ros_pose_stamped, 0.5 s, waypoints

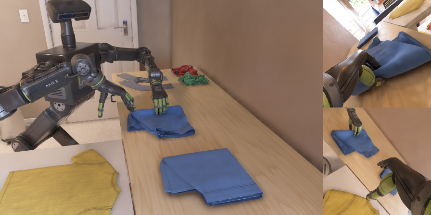R 401 -290 985, 1 0 -100, 65 76 0, 96, tips 15 -12 123, 21 106 124, 4 106 125, -13 107 122, -28 104 102. L 423 108 804, 14 -24 -96, -49 83 -28, 29, tips 14 -14 124, 21 -57 126, 4 -58 126, -13 -56 122, -28 -56 110. Base. Camera 877 -1128 1423, -30 86 -41, 95 32 -2
right_pose: {position: {x: 0.4008, y: -0.2899, z: 0.9849}, orientation: {x: 0.343, y: 0.939, z: -0.001, w: 0.004}}
right_gripper: {position: 0.0960}
right_thumb: {thumb_x: 0.0151, thumb_y: -0.0119, thumb_z: 0.1227}
right_index: {index_x: 0.0209, index_y: 0.1056, index_z: 0.1242}
right_middle: {middle_x: 0.0038, middle_y: 0.1063, middle_z: 0.1254}
right_ring: {ring_x: -0.0127, ring_y: 0.1070, ring_z: 0.1215}
right_little: {little_x: -0.0283, little_y: 0.1042, little_z: 0.1023}
left_pose: {position: {x: 0.4234, y: 0.1080, z: 0.8043}, orientation: {x: -0.259, y: 0.955, z: -0.138, w: 0.035}}
left_gripper: {position: 0.0287}
left_thumb: {thumb_x: 0.0144, thumb_y: -0.0138, thumb_z: 0.1245}
left_index: {index_x: 0.0211, index_y: -0.0569, index_z: 0.1262}
left_middle: {middle_x: 0.0039, middle_y: -0.0581, middle_z: 0.1259}
left_ring: {ring_x: -0.0128, ring_y: -0.0561, ring_z: 0.1217}
left_little: {little_x: -0.0280, little_y: -0.0559, little_z: 0.1095}
base: {forward: 0.0000, left: 0.0000, turn_left: 0.000}

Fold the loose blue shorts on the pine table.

right_pose: {position: {x: 0.4012, y: -0.2901, z: 0.9847}, orientation: {x: 0.343, y: 0.939, z: -0.001, w: 0.003}}
right_thumb: {thumb_x: 0.0151, thumb_y: -0.0120, thumb_z: 0.1227}
right_index: {index_x: 0.0208, index_y: 0.1056, index_z: 0.1243}
right_middle: {middle_x: 0.0038, middle_y: 0.1060, middle_z: 0.1247}
right_ring: {ring_x: -0.0127, ring_y: 0.1074, ring_z: 0.1220}
right_little: {little_x: -0.0277, little_y: 0.1045, little_z: 0.1019}
left_pose: {position: {x: 0.4247, y: 0.1059, z: 0.8018}, orientation: {x: -0.258, y: 0.952, z: -0.158, w: 0.040}}
left_gripper: {position: 0.0058}
left_thumb: {thumb_x: 0.0147, thumb_y: -0.0171, thumb_z: 0.1245}
left_index: {index_x: 0.0212, index_y: -0.0473, index_z: 0.1245}
left_middle: {middle_x: 0.0038, middle_y: -0.0468, middle_z: 0.1255}
left_ring: {ring_x: -0.0129, ring_y: -0.0472, ring_z: 0.1218}
left_little: {little_x: -0.0271, little_y: -0.0490, little_z: 0.1096}
